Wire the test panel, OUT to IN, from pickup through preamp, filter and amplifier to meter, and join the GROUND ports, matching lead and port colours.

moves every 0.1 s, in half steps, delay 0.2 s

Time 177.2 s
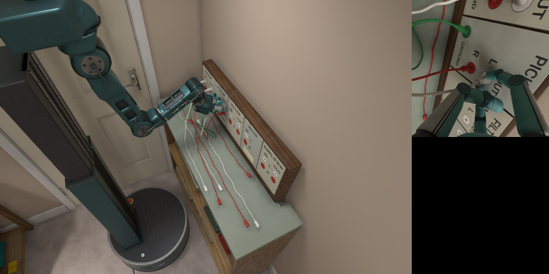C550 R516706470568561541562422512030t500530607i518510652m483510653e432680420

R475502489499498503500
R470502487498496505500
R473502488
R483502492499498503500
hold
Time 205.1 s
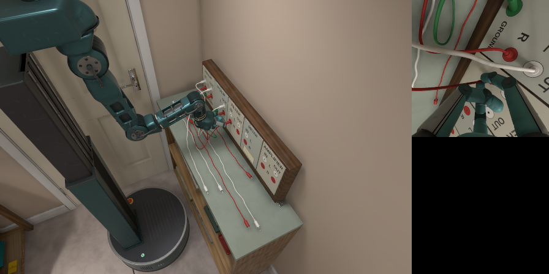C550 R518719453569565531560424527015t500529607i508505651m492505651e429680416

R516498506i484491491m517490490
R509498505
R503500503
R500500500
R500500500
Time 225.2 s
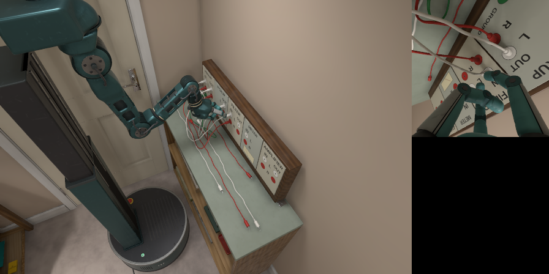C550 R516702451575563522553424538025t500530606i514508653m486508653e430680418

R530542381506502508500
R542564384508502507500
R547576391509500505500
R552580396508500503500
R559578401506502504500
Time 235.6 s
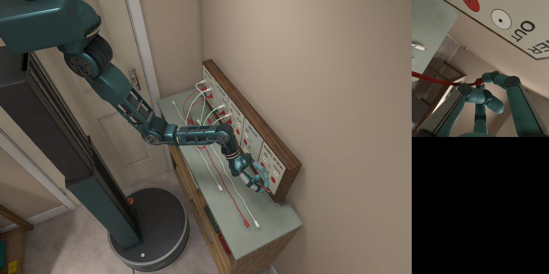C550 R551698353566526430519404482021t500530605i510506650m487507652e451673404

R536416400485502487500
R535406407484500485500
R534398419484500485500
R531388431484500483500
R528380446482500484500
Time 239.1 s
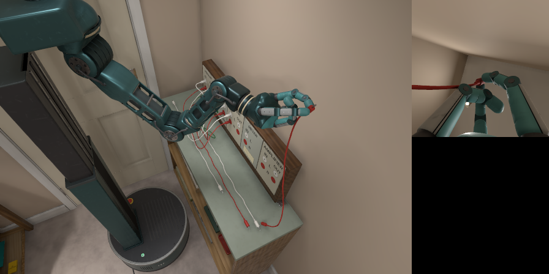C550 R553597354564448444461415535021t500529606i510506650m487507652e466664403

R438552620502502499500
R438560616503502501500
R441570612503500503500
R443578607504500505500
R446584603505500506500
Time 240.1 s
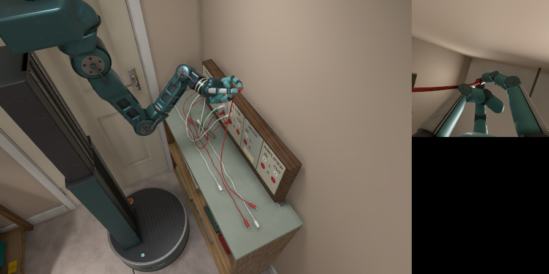C550 R525630408567456440467410529021t500529606i510506650m487507652e434679421

R482622572514494522500
R484626553513482529500
R485628535510472537500
R485620516507464541500
R488610503508460542500
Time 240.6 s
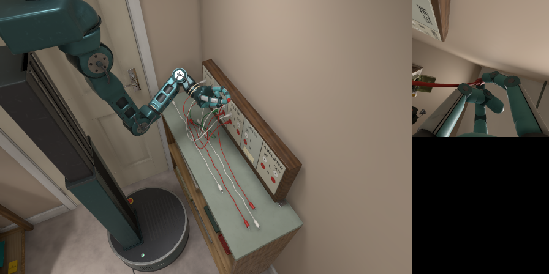C550 R519661427577475441482403518021t500530605i510506650m487507652e426680422

R490606498508458542500
R493604499508456542500
R498596501506456543500
R503584501506458543500
R507568501506458543500
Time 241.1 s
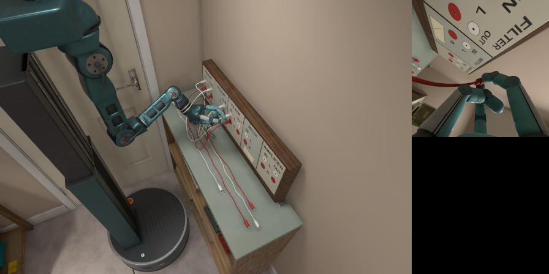C550 R516694430596514475517402511021t500529606i510506650m487507652e411682408

R512556503508456542500
R518546505508456542500
R520540506505458541500
R526536508504462538500
R528532509504466533500
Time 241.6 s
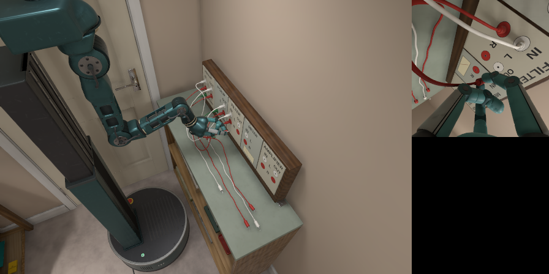C550 R518710432589546508544412516021t500530605i510506650m487507652e414682410

R532526512504476524500
R532518512502486514500
R519510509
R506504504
R499500503500500500500
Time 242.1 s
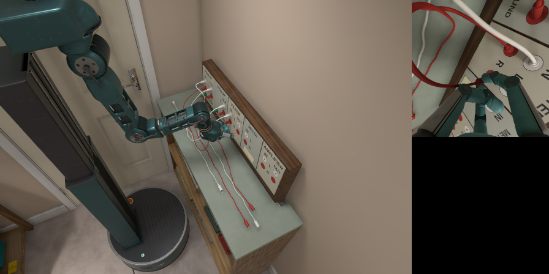C550 R526718435569565531559424527021t500529606i510506650m487508652e432680413

hold
hold
hold
hold
hold
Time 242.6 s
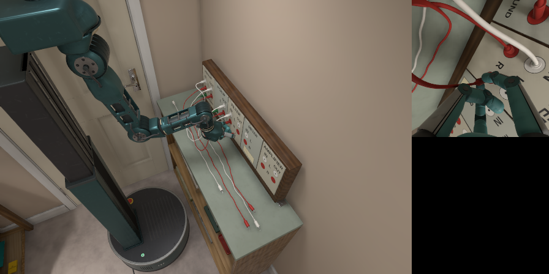C550 R526718435569565531560424527021t500530605i510506650m487508652e433680413

hold
R503500501501496497500
R506500504504494494500
R509500505502494495500
R511500504501498497500
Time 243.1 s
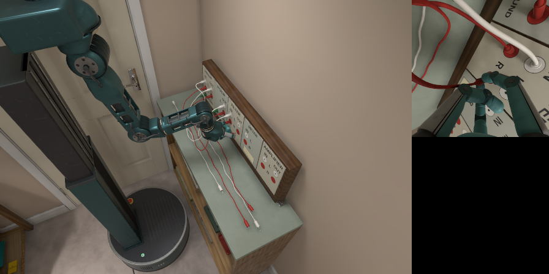C550 R526718435569565532559424527021t500529606i510506650m487508652e433680413

R511500504
R509500505
R507500506
R506500504
hold
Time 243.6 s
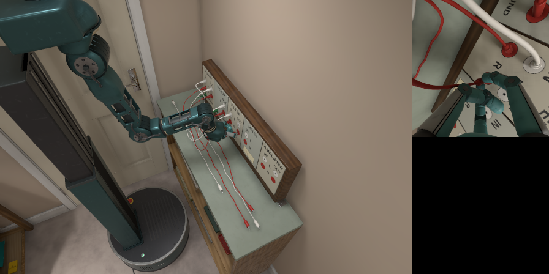C550 R529718437570563534556422528021t500530605i510506650m487508652e434680413

hold
hold
hold
R506500504
R511500506
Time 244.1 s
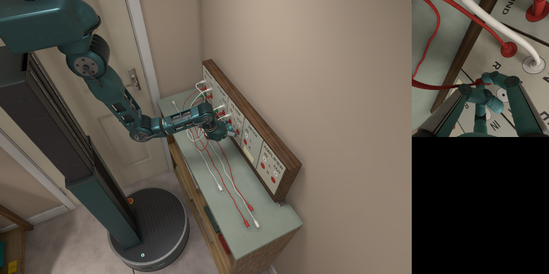C550 R529718437570563534556422528021t500529606i510506650m487508652e434680413

R514500507
R513500505
hold
hold
R505500502
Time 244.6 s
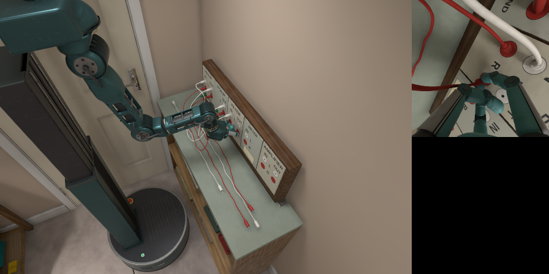C550 R531718438570563534557422528020t500530605i510506649m487508652e436679414

R503500501
hold
hold
Rt500500499i502501499m499501499
Ri509505499m493504500
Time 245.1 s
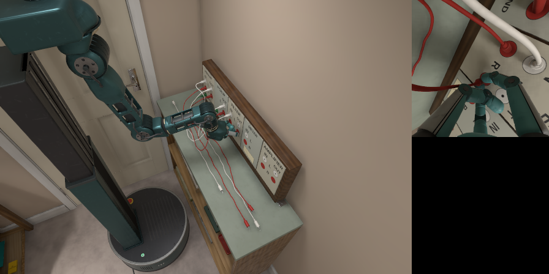C550 R530718438570563534557422528020t500529606i510506649m487508652e436679414

Ri509505498m491505499
Rt500500501i509505498
Rt500500502i504502502m499500501
Ri500500504m503498501
Ri497498503
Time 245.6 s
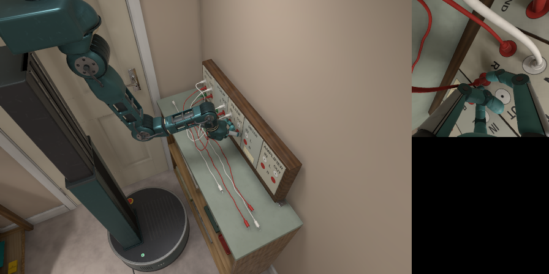C550 R531718438570563534556422528034t500530606i520511648m479512651e436679414

Ri497498502
hold
Ri499500501
Ri500500501
hold
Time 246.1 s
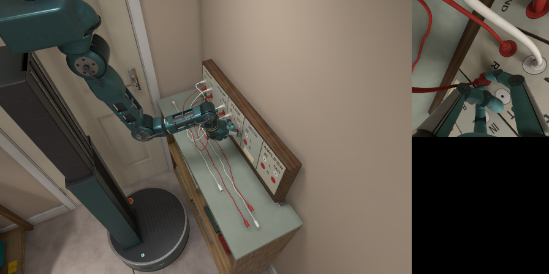C550 R531718438570563534556422528030t500530606i517510652m482510652e436679414

R497500499
R487502495
R477506488499504503500
R472506486
R474506486499504503500
R483502492
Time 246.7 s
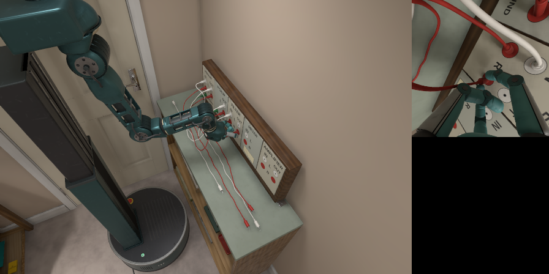C550 R527719436570564533558423527030t500530606i517510653m482510652e433680413

R494502496
hold
hold
hold
hold
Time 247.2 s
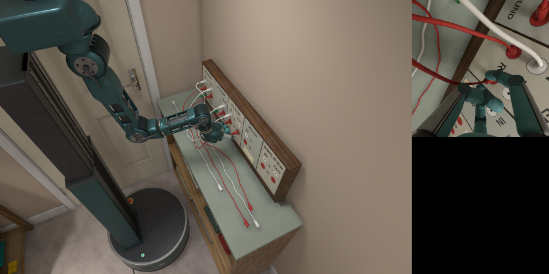C550 R525720435570564532559423527030t500529607i517510653m482510652e431680413

hold
hold
R500498500
hold
R500498500
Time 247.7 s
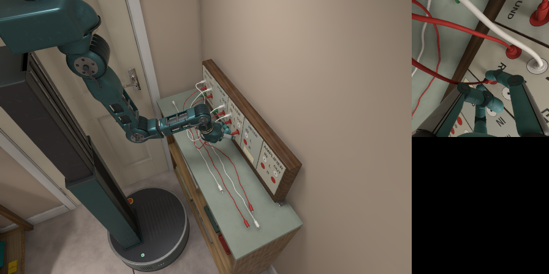C550 R525719435570564532559423527030t500530607i517510653m482510652e431680413

hold
hold
Ri496498500m503498500
Ri487493498m512493499
Ri487493497m512493498
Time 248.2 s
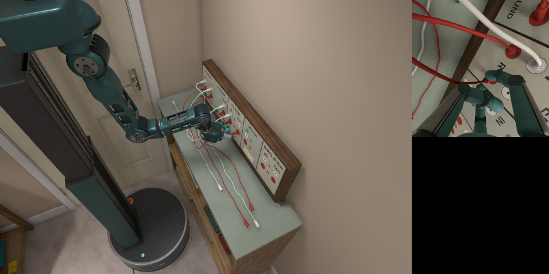C550 R525719435570564532559423527030t500530606i517510653m482510652e431680413

Rm510494497
Ri492495496m509495496
Ri487493494m514492494
Ri484491491m516491492
Ri483490490m517490490
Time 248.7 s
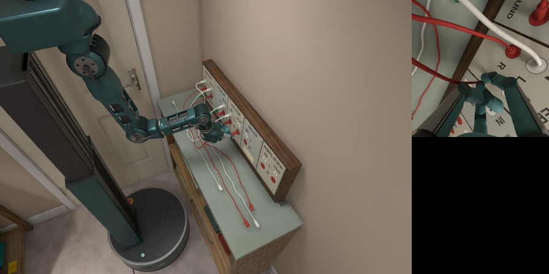C550 R525719435570564532559423527016t500529607i509505652m491505652e431680413

Rt500500499i481489487m519489487
Rt500500498i480489486m520489486
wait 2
R505498502
R511496506
R517494508
R522494510t500500502i493496495m508496495
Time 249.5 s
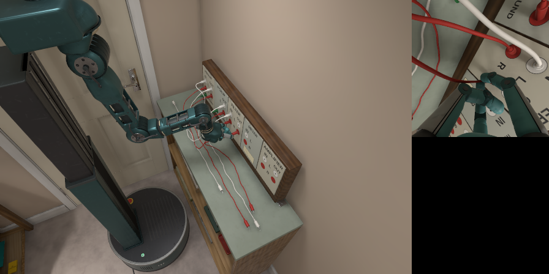C550 R525719435569565532559424527015t500529605i508505652m492505652e432680413

R527496512i490494493m511494492
R528498514i487492490m515492489
R525496511t500500499i483490488m518490487
Rm518490489
R518496505i484491491m516491491
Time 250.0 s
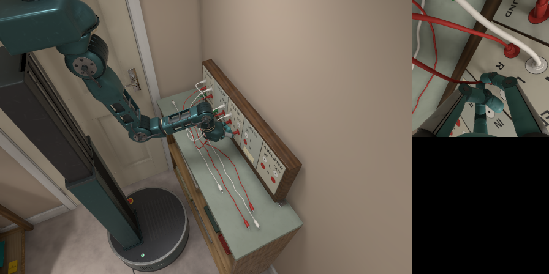C550 R527719436569566531560424527015t500529606i508505650m492505651e434680413

R511496504
R505498502
R502498499
R502498499
Rt500500501i494497498m506497498
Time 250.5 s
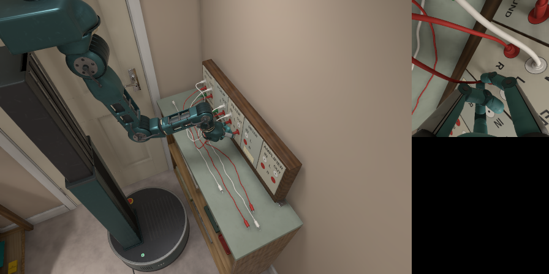C550 R526719436569565532559424527016t500529605i508505651m492505651e433680413

Ri490494496m510494496
Ri486492493m514492493
Rt500500499i497498496m503498496
Ri504502498m496502498
Ri510506499m490506499
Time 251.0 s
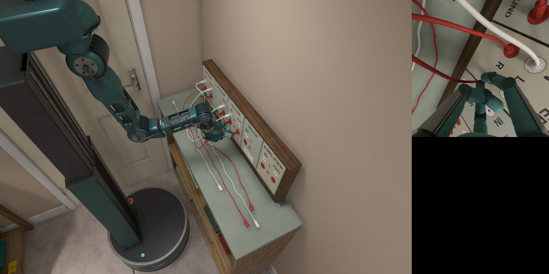C550 R526719435569565532559424527016t500529606i509505653m491505653e432680413

Ri510506499m490506499
Rt500500501i508505501m493504501
Ri500500501m501500501
Rt500500501i496498501m504498501
Ri495497501m504498501
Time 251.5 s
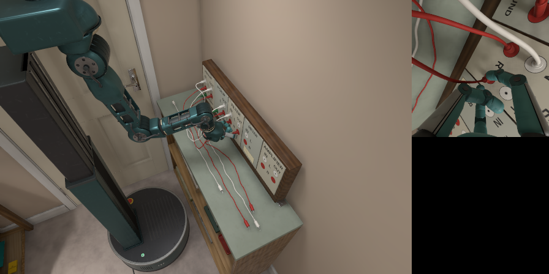C550 R527718435570564532558423527032t500530606i519511651m482511651e433680413

hold
hold
Rm501499500
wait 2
R489484496
R479466488500504500500
